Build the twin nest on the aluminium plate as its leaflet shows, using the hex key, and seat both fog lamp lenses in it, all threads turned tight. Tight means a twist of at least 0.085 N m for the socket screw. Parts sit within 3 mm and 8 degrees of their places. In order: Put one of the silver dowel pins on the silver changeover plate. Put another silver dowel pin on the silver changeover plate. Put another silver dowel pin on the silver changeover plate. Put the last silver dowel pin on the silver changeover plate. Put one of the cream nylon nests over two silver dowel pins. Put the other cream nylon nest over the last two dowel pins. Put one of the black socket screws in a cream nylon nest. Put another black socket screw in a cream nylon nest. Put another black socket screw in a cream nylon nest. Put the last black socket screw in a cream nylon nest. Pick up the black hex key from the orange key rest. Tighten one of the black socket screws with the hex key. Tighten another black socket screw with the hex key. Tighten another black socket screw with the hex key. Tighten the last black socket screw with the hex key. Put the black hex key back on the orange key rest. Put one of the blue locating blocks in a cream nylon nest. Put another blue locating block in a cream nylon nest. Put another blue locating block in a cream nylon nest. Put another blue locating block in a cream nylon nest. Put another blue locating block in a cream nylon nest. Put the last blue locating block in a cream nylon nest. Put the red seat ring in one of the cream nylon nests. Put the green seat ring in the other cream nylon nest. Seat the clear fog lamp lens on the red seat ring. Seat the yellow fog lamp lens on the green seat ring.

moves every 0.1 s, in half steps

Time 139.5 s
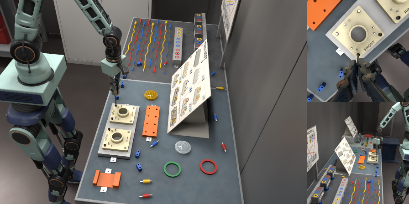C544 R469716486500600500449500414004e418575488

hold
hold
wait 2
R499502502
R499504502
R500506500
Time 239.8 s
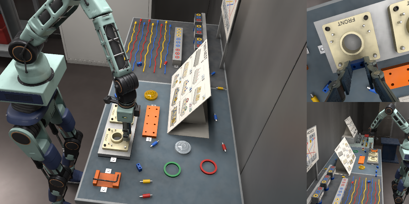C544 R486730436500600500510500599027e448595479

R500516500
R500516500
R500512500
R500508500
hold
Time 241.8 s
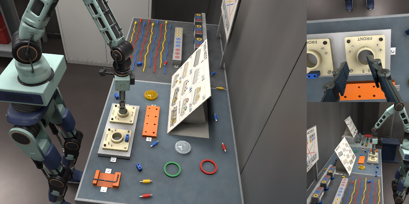C544 R477721473497600498487501599043e431583495

R471514619500474504500e475496553
R471518619500476504500e480502548
R473526615503476504500e488506546
R475532607503478504500
R479538591501482503500
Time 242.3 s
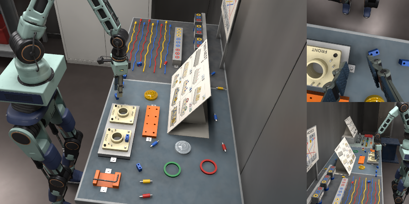C544 R470728503494600497465501594043e427584510

R485544569501486503500
R490542543502492501500
R497532519
R497520505
hold
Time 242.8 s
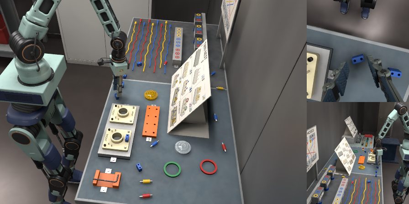C544 R468737511494600497461501592043e432589516

R500502500502500501500
hold
hold
R497508501500498500500
R496516503500496500500
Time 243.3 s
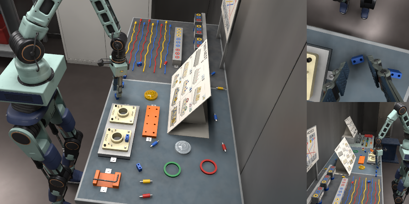C544 R467738511493600497460500592043e432590516

R497524501500496500500
R498526499
R498522499
R498514499
hold
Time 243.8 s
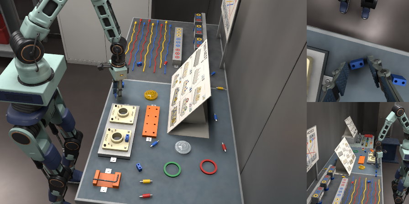C544 R467743511493600497459500591043e437593516

R500502500
hold
R500500500500500500468
hold
hold
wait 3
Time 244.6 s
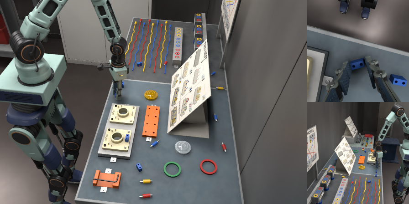C544 R467743511493600497459500591028e437593516

hold
hold
hold
hold
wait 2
R501486498
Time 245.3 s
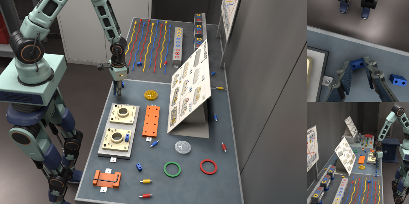C544 R467743511493600497459500591027e437593516

R503468495
R511448481500506500500
R523434462500514500500
R537432441500524500500
R547440423500532500500
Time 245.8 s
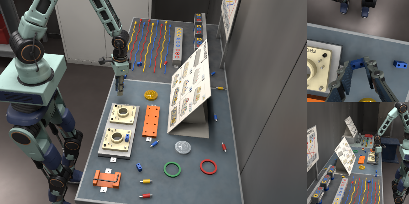C544 R472729504494600498468500595027e430586510

R555452409499538502500e508496473
R555464405499538502500e522506478
R553482408498536499500
R548498417498532499500
R541516434498526499500
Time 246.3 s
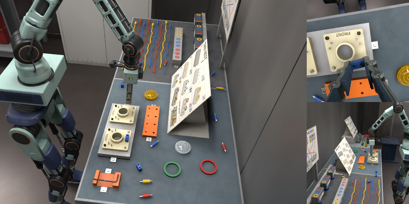C544 R486721480493600501501499600027e436587503

R530530455498518499500
R514532478498510499500
R505526491
R499514497
hold
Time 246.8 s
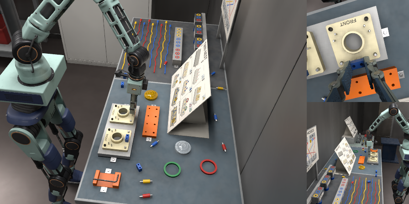C544 R490728473493600500510500599027e444593500

hold
hold
R501502503
R500504504
R499506502
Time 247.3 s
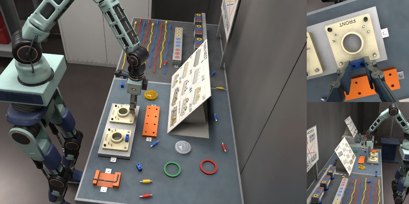C544 R490728474493600500510500600027e444593501

R500508500
R500512500
R500514500
R500516500
R500516500
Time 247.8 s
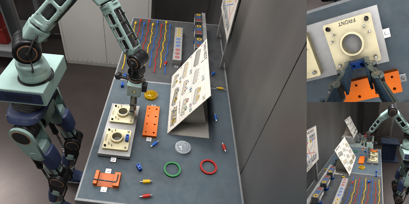C544 R490732473493600500510500600027e446595500

R500512500
R500508500
hold
hold
R500502500500498500510
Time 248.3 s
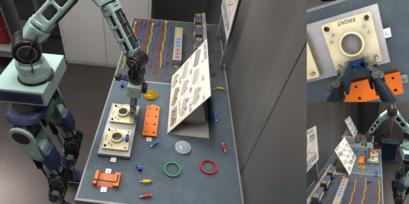C544 R490733473493600500510500600027e447596500

hold
R500500500500500500500
hold
R500498500
R500486500
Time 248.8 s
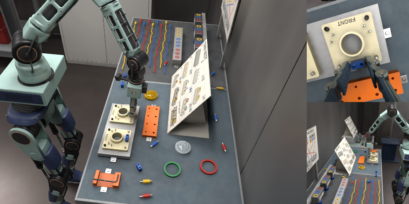C544 R490733473493600501509500600037e447596500

R500470504
R493458526
R484456553500498500506
R476464585499498497500e446470543
R471480607499498497500
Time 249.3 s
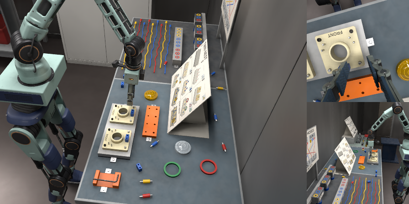C544 R486723487495600500508500600043e437589505

R467492617499496497500
R467502617500496496500
R467510619500496496500
R465516618502496496500
R470524609502496496500
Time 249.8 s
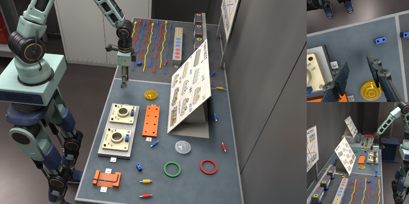C544 R477725519498600500505500600043e425586518

R473532595
R478542577501498498500e495526550
R484544553
R492536527
R499526511
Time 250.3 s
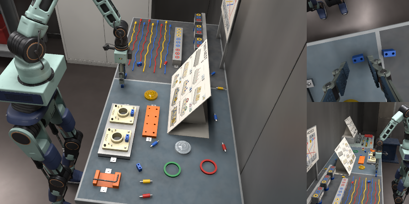C544 R472735534499600500504500600043e424592529

R502514501
hold
hold
hold
R497508501
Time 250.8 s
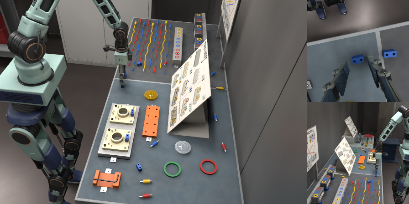C544 R472737534500600500504500600043e425593529

R496518503500502500500
R497526501
R500526500
R500522500
R500514500
